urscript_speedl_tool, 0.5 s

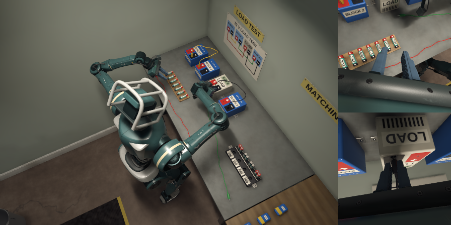R 183 1363 952, 59 67 46, -63 2 78, 13. L -132 1247 986, 66 74 -12, -18 0 -98, 30. Base. Camera 1471, -8 87 49, 100 9 0

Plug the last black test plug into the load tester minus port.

speedl(in_tool([0.012, 0.001, 0.012, 0.00, 0.00, 0.00]), a=5) # right
rq_move(255) # right
speedl(in_tool([0.000, 0.000, 0.000, 0.00, 0.00, 0.00]), a=5) # left
rq_move(187) # left
set_base([0.000, 0.000, 0.000])
